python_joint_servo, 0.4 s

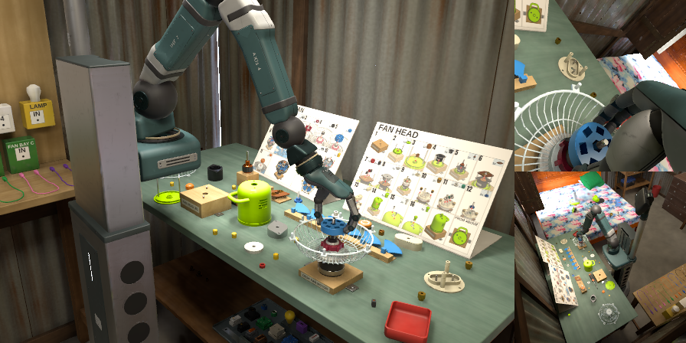R joints 67 32 125 -15 0, 271 -450 142, 0 0 -100, 39 -92 0, 51, tips 16 12 125, 21 78 125, 4 79 125. Torso joints 713. Base. Camera -470 -1103 615, 58 74 -33, 79 -62 0
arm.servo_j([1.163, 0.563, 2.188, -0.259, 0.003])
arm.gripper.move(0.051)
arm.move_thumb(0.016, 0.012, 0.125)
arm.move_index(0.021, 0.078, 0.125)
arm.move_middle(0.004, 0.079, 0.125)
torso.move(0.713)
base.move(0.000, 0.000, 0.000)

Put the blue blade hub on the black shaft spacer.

arm.servo_j([1.147, 0.561, 2.187, -0.260, -0.205])
arm.gripper.move(0.036)
arm.move_thumb(0.016, 0.020, 0.124)
arm.move_index(0.020, 0.072, 0.124)
arm.move_middle(0.005, 0.076, 0.124)
